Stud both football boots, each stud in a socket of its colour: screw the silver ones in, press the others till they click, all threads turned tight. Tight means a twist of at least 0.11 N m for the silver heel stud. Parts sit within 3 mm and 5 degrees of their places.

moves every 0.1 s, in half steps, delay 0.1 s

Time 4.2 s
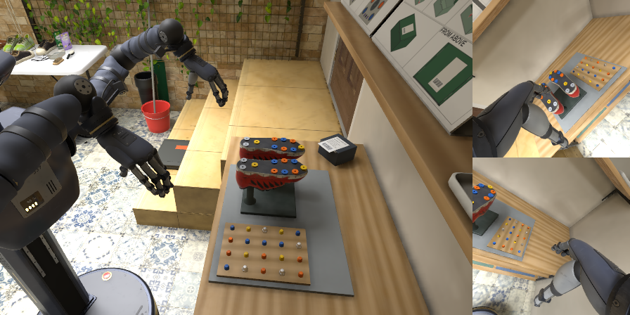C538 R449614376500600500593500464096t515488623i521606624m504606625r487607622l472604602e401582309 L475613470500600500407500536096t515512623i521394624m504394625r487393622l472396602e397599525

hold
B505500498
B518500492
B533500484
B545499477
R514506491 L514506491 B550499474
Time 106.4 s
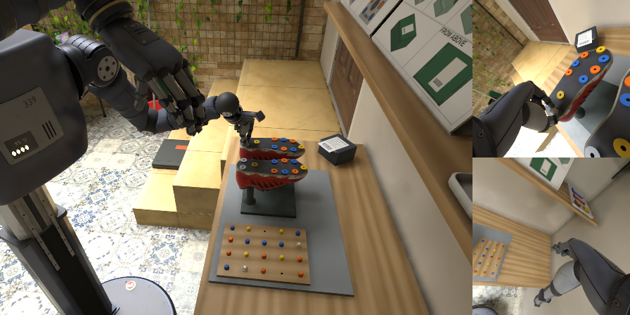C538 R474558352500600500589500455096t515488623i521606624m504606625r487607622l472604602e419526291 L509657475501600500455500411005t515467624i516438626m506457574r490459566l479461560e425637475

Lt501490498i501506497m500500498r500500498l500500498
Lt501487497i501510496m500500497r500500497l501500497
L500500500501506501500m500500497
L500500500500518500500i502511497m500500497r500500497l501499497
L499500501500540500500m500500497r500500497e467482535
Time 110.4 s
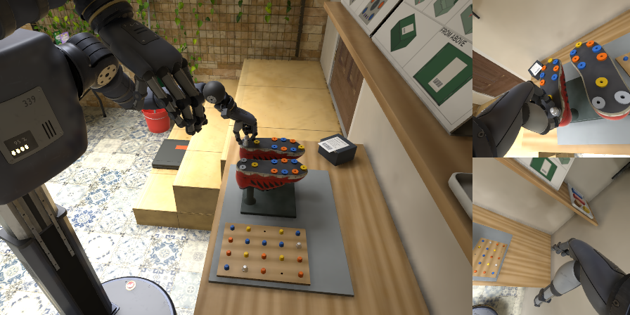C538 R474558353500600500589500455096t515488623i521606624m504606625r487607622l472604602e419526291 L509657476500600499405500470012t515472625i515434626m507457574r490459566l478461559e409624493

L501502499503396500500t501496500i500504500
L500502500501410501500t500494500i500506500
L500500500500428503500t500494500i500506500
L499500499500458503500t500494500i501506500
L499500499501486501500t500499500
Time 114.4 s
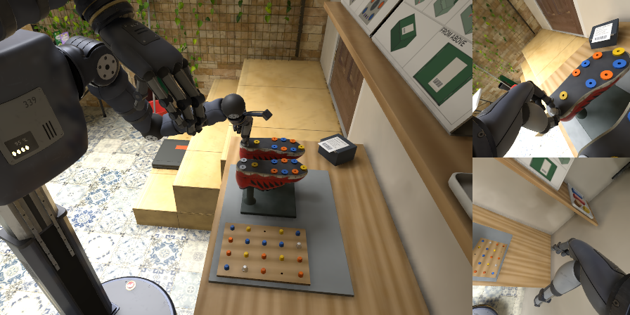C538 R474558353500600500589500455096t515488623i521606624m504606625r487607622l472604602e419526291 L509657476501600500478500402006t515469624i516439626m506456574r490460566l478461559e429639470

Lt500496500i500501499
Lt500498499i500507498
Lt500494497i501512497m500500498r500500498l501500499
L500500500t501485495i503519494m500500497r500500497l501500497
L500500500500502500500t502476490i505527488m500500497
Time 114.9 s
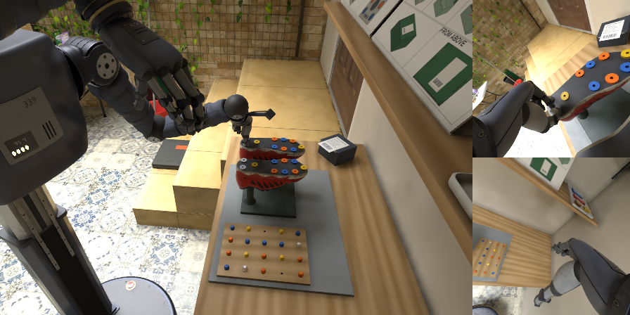C538 R474558353500600500589500455096t515488623i521606624m504606625r487607622l472604602e419526291 L509658476500600501482501402004t515467624i516441626m506456573r490460565l479461558e432640468

L500500497500504500500t503473489i506528487m500500497r500500497l500500497
L500500497500508500500i505527487m500500497r500500497
L500500497500524500500m500500497l501499498
L499500499500544500500m500500497r500500497l501499498
L499500499499556501500m500500497l500499498
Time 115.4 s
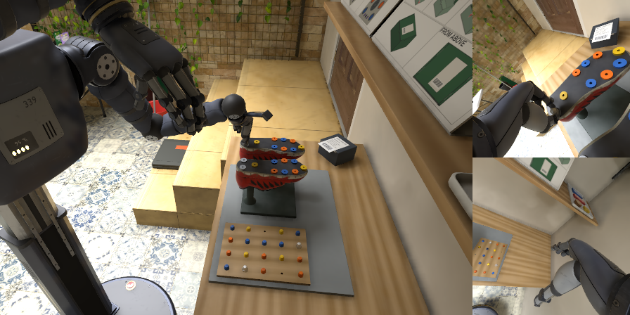C538 R474558353500600500589500455096t515488623i521606624m504606625r487607622l472604602e419526291 L509658476500600501469501405003t515466624i516442626m506456568r491460560l479460554e429639470

L499500499499560501500e451478547
L499500499500562500500m500500497r499499498l500499498
L499500499500560500500
L499500499499552499500
L499500499499542499500m500499498r500499499l500499499
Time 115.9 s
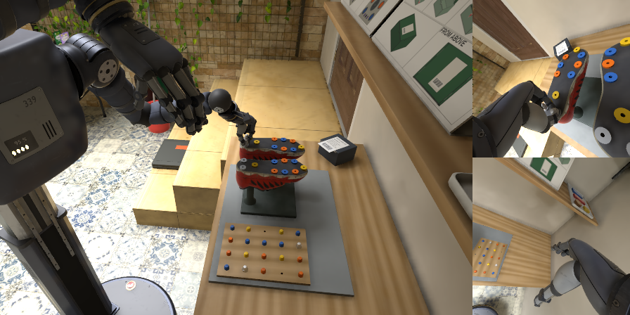C538 R474558353500600500589500455096t515488623i521606624m504606625r487607622l472604602e419526291 L509658476500600501424500435003t516466624i516442626m506456564r490459557l479459551e417634482

L499500499500534500500
L499500499500532500500
L499500499500532500500t500474489r500498499
L499500499500532500500
L500500500500532500500
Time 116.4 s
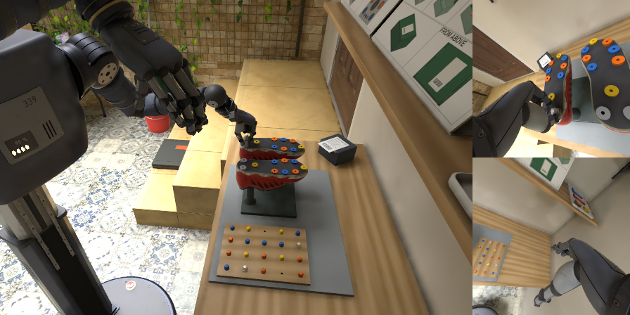C538 R474558353500600500589500455096t515488623i521606624m504606625r487607622l472604602e419526291 L509658476500600501407501463003t519466624i516442626m506455562r490457556l478458551e411629488

L500500500499532501500
L500500500499532501500t496474489i505528487
L499500499500532500500
L499500499500532500500e491472524
L499500499500532500500
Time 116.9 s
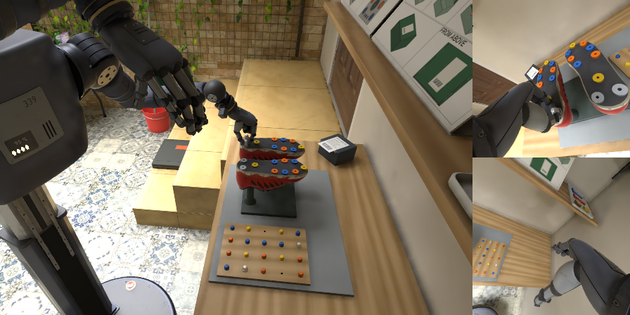C538 R474558353500600500589500455096t515488623i521606624m504606625r487607622l472604602e419526291 L509658476500600501400500492003t521466624i516441626m506455562r490457556l478458551e409623494

L500500500500532500500
L500500500500532500500t493475490i506529486
L499500499500524500500
Lt491476489
hold
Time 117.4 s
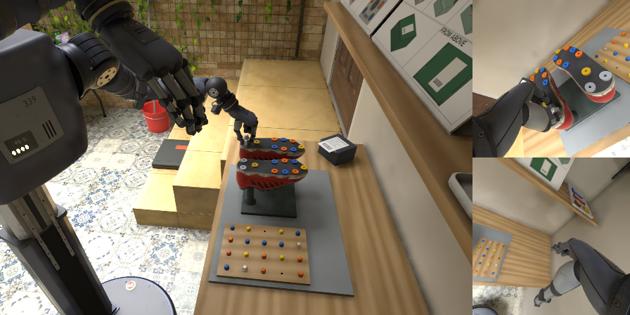C538 R474558353500600500589500455096t515488623i521606624m504606625r487607622l472604602e419526291 L510657476501600501401500517003t522465624i516441626m506455562r490457556l478458551e408616499

L499500499
Lt494479491i505527487
L499500499499498501500t495490497i502513496
L499500496499496501500t500501500i500499500
L499500496500492500500t500502500i500498500
L499500496500486500500t500503500i500498500
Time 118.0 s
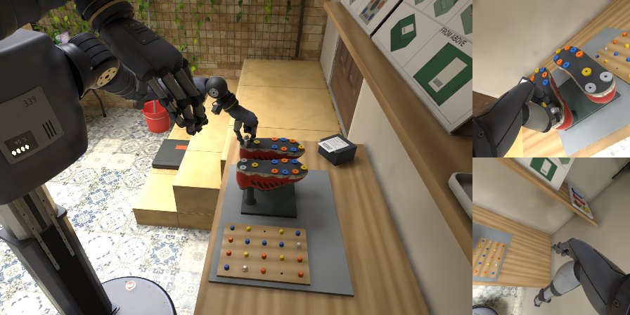C538 R474558353500600500589500455096t515488623i521606624m504606625r487607622l472604602e419526291 L509658476500600500401500514005t522467624i515439626m506455562r490457556l478458551e408617499

L499498499500470500500t500504500i500497499
L499498499500448500500t497504500i499495499m500500502r500501502l500501501
L500500500500436500500t495503500m500501507r500502506l501502505
L501498499501434499500t495501501i500498500m500501505r500501505l500502504
L501498499501454499500t496501501i500501500m500501507r500501503l501502504
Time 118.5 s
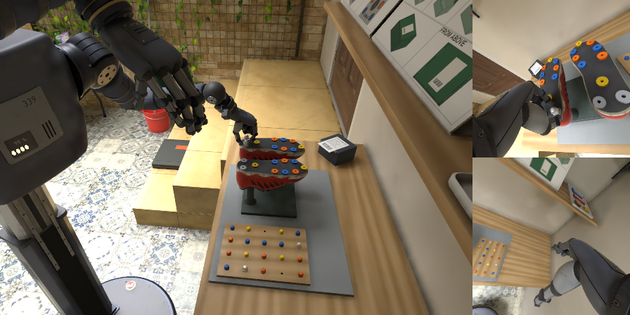C538 R474558353500600500589500455096t515488623i521606624m504606625r487607622l472604602e419526291 L509658476500600500404500472012t518471624i515433625m507456567r490459560l479460554e409624493

L500498500500480500500m500500505r500502504l501502503
Lm500500505
Lt499497500i500502500r500500504l500500503
L500500500t499494500i500505500
hold
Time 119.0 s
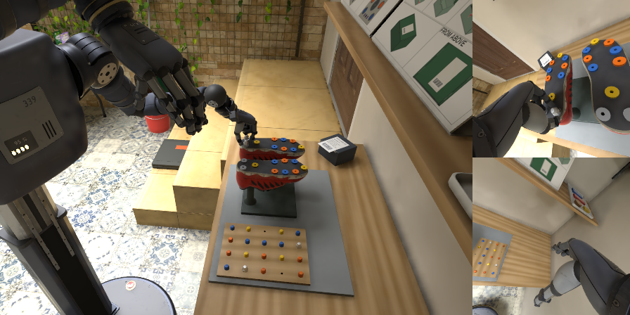C538 R474558353500600500589500455096t515488623i521606624m504606625r487607622l472604602e419526291 L509657476500600500409500458010t515471625i515435625m507456573r490460565l479462559e412628488

Lt500494500i501505500
Lt500499500i500505500
Lt500498499i500501500
Lt501493498i501505498r500500499
Lt501488497i501509497m500500497r500500497l500499498
L500500500t502486496i502511496l501500497
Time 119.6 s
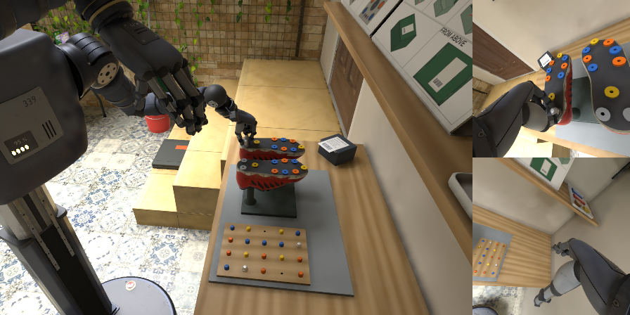C538 R474558353500600500589500455096t515488623i521606624m504606625r487607622l472604602e419526291 L509657476500600500409500458004t515467625i516440625m507456574r490460565l479461559e412628489

Lm500500497r500500497l501500497
Lm500500497r500500497l501499497
Lt501488496m500500497l500500498
Lm500500497r500500497l500500498
Lt501487496m500500497l500500498
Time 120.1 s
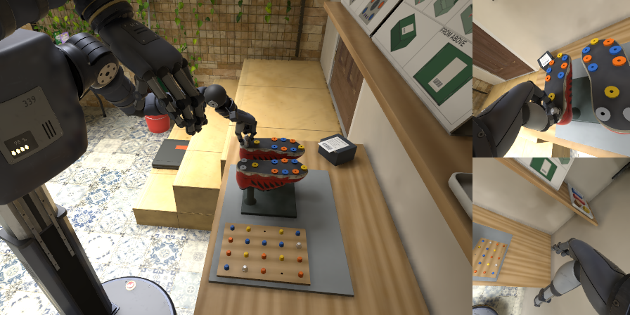C538 R474558353500600500589500455096t515488623i521606624m504606625r487607622l472604602e419526291 L509657476500600500409500458003t515466625i516440625m507456568r491460560l479461554e412628489

L501500499500502500500t502479492i503519493m500500497r499499498
L500500497t504472488i505525489m500500497r499499498l500499498
L500500497500504500500t504472488
L501500499500506500500t504472488i505526488m500499498r500499498l500499499
L500500500500514500500l500499499
L500500500500524500500r500499499
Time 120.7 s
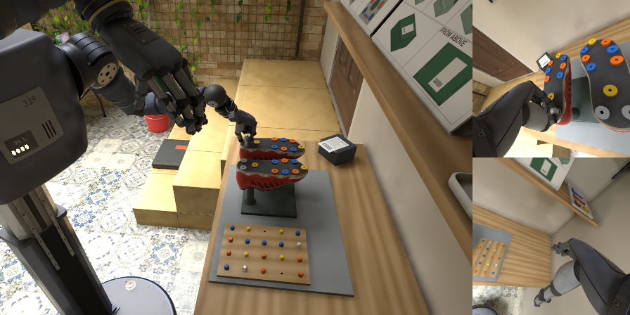C538 R474558353500600500589500455096t515488623i521606624m504606625r487607622l472604602e419526291 L509658476500600500408500461002t515465624i516441625m507456564r490459557l479459552e411628489

L501500499500530500500
L501500499500532500500
L501500499500534500500
L501500499500532500500
L501500499500532500500t499472488r500499499
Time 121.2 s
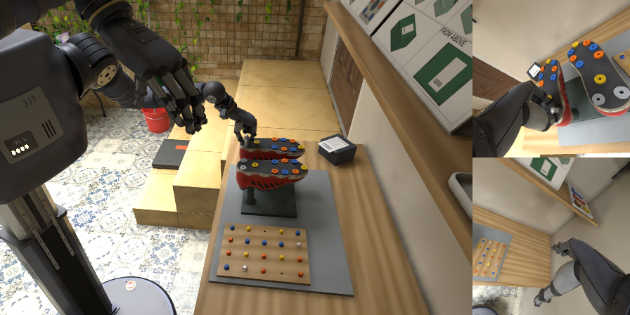C538 R474558353500600500589500455096t515488623i521606624m504606625r487607622l472604602e419526291 L509658476500600501401500487003t518465624i516441625m507455563r490458556l478459551e409623494

L500500497500532500500
L500500497500532500500
L501500496499532501500t495473488
L501500496499524501500e505476518
Lt492473488
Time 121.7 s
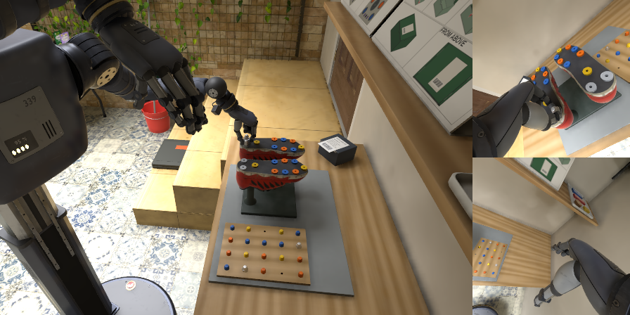C538 R474558353500600500589500455096t515488623i521606624m504606625r487607622l472604602e419526291 L509658476500600501401500516002t522464624i516440625m507455563r490457556l478459551e408616499

hold
hold
L498498493499488499500t495477490i505525489
L500498492499476499500t495489496i502512496
L500496492500470500500t500501500i500499500
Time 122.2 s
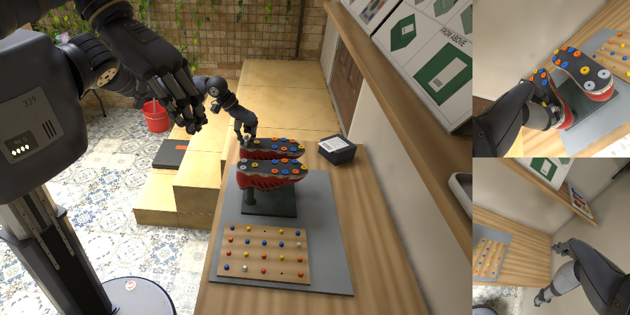C538 R474558353500600500589500455096t515488623i521606624m504606625r487607622l472604602e419526291 L509658476500600501401500516002t523464624i516440625m507455563r490457556l478459551e408615500

L500494492500470500500t501501500i500498500
L500488494500474500500t501502500i499497500
L501482496500482500500t501503500i500497500
L505474489t498506500i500496500m500500502r500501502l500501502
L512468476501502501500t495505500m500501507r500502506l501502505
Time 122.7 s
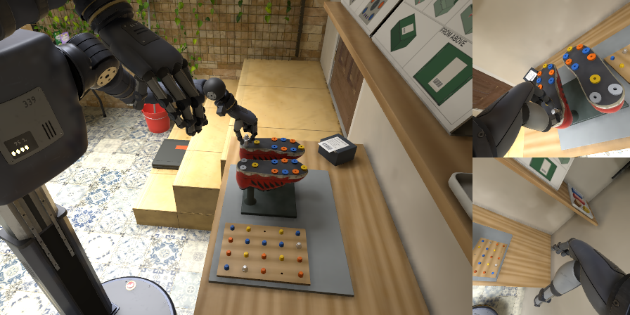C538 R474558352500600500589500455096t515488623i521606624m504606625r487607622l472604602e419526291 L510655475501600500400501493007t523468624i515437625m507455563r490457556l478459551e409620496

L526470453501508501500t494504500m500501504r500501505l500501504
L538474431500514500500t495502500m500502505r500501503
L547484414499518501500m499501504r500500502l500500502
L551492404499518501500m499501504r500500502
L552500403500520500500t499500500r500500502
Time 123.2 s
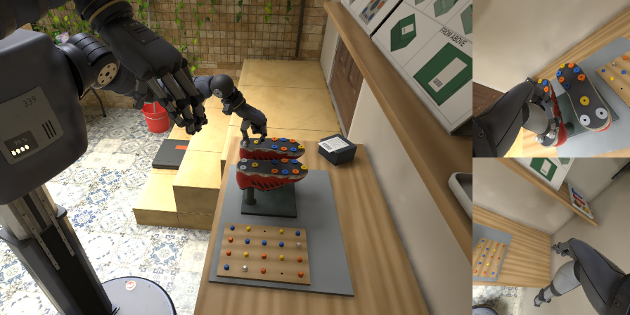C538 R474558353500600500589500455096t515488623i521606624m504606625r487607622l472604602e419526291 L517648460500600501400500502013t516473624i515434625m507457571r490459562l478460556e423618497

L551508404499520499500m500499502r500500502l500500502
L551516404499520499500r500500502
L551524404499520499500r500500502
L551534407499522499500l501500501
L549544409499522499500m500500501r500501501
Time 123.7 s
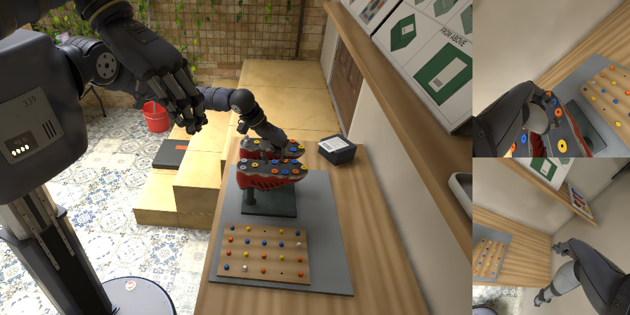C538 R474558353500600500589500455096t515488623i521606624m504606625r487607622l472604602e419526291 L531651434500600501402500520014t515473624i515433625m506457574r490459565l478460559e445618488

L545556413499520499500
L542564419499520499500
L540572424499522499500
L536580429499522499500
L531588436499520499500
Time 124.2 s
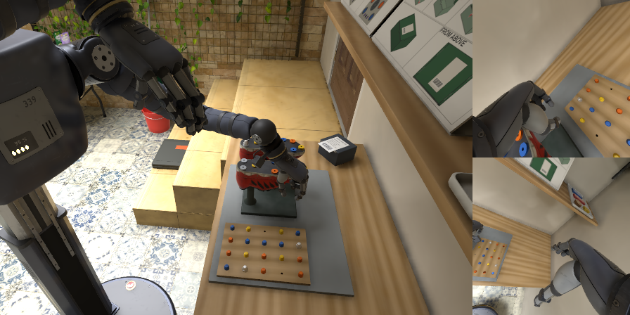C538 R474558353500600500589500455096t515488623i521606624m504606625r487607622l472604602e419526291 L543666412500600501408499539013t515473624i515433625m506457574r490460566l479461559e457625469

L527592443499520499500
L522590454500520500500
L515584467500518500500
L508564480499514499500
L503544491499510499500
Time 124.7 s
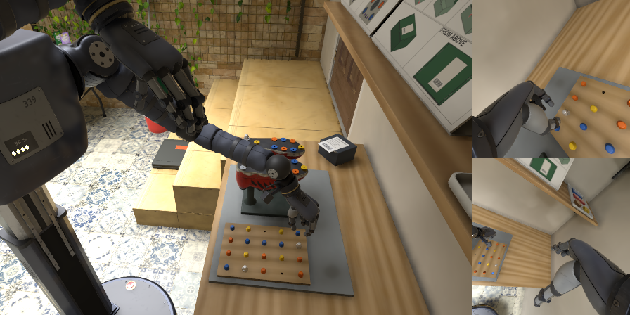C538 R474558353500600500589500455096t515488623i521606624m504606625r487607622l472604602e419526291 L550690398499600501417499555013t515473624i515433625m506457574r490460566l479461559e464629452

L500524497
hold
L499500499
hold
hold
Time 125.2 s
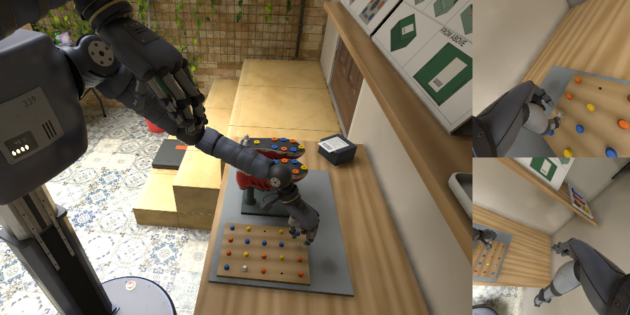C538 R474558353500600500589500455096t515488623i521606624m504606625r487607622l472604602e419526291 L551696397500600501419499559013t515473624i515433625m506457574r490460566l479461559e464629448

L499514499
L499528499499500499500t500499500
L499530499t500494499i500505499m500500499r500500499l500500499
L500524500t500497500i500503500m500499500r499500500l500501500
L500516500t500496500i500504500
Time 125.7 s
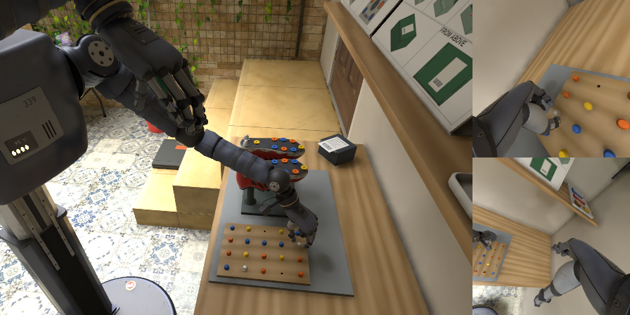C538 R474558353500600500589500455096t515488623i521606624m504606625r487607622l472604602e419526291 L551700397500600500419500559011t515472624i515435625m506457574r490460566l479461559e464630446

Lt500497500i500503500m500500501r500500501l500500501
Lt500496500i500504500
Lt499496500i500504500
Lt500499500i500501500
Lt501495498i501505498m500500498r500499498l501500499
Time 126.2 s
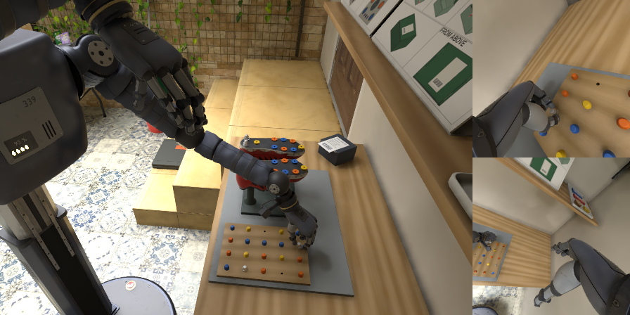C538 R474558353500600500589500455096t515488623i521606624m504606625r487607622l472604602e419526291 L551702397500600500419501559005t515467625i515439626m506457575r490460566l478461560e464630445

Lt501494498i501506498m500500497r500500497l501500497
Lt501492498i501507498m500500497r500500497
Lm500500497r500500497l501500497
L500502500m500500497r500500497
Lm500500497r500500497l500500498
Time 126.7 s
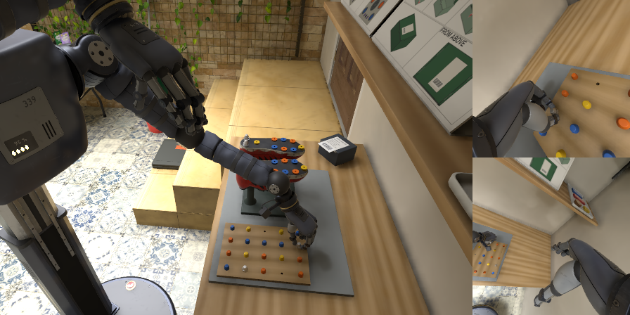C538 R474558353500600500589500455096t515488623i521606624m504606625r487607622l472604602e419526291 L551702397500600500419500559004t515467624i516440625m506456571r490460563l479461557e464630445

L500500500
L500494500500496500500m500500497r500499497l500499498
L499484501500490500500
L497466503500484500500m500500497l500499498
L493450507500478500500
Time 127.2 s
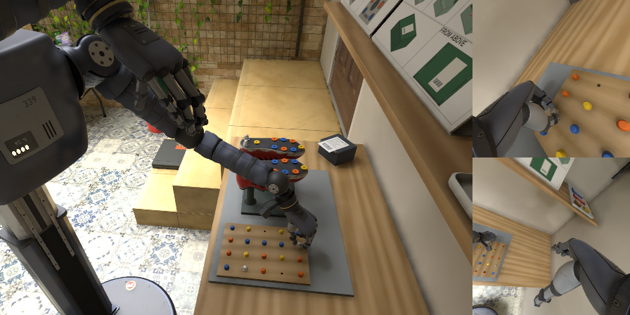C538 R474558353500600500589500455096t515488623i521606624m504606625r487607622l472604602e419526291 L550701397500600500417500556004t515466624i516440625m507456567r490459559l479460553e463630446

L488432516500472500500m500499498r499499499l500499499
L483420523500466500500
L478418529500464500500
L474420533500464500500
L470424537500464500500
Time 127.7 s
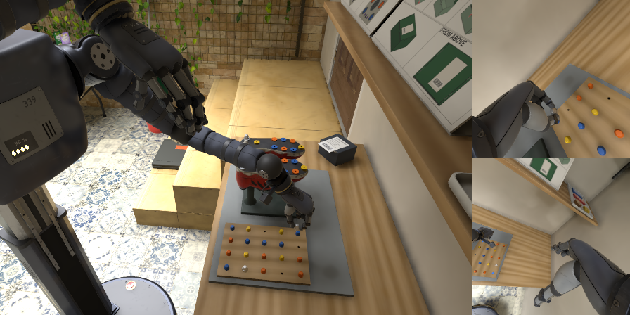C538 R474558353500600500589500455096t515488623i521606624m504606625r487607622l472604602e419526291 L547683402501600500405501531004t515466624i516440625m507455564r490458558l478459552e457632455

L465428542500464503500
L461432546500464503500
L460436550501464501500
L456442554501464501500
L454448556500464503500
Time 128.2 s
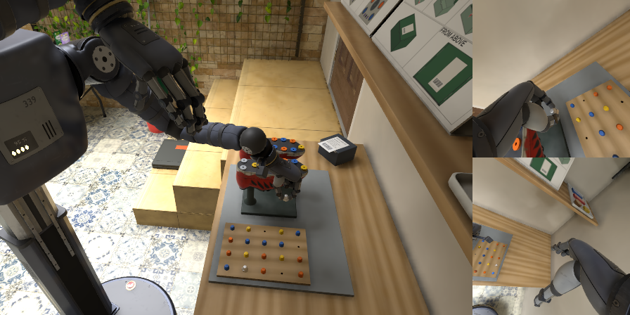C538 R474558353500600500589500455096t515488623i521606624m504606625r487607622l472604602e419526291 L537663414501600500400501497004t515466624i516440625m507455564r490458558l478459552e451633463

L451454559500464503500
L449460562500464503500
L446466565501466501500e472496532
L446470567501466501500
L445476569500464503500
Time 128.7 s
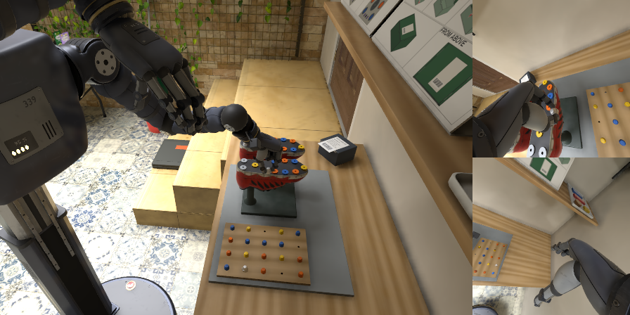C538 R474558353500600500589500455096t515488623i521606624m504606625r487607622l472604602e419526291 L524650430501600500407501464004t515466624i516440625m507455564r490458558l478459552e444633471

L445484569500464503500
L445496566500466503500
L450504560500470503500
L464514543500478503500
L481520523501486501500
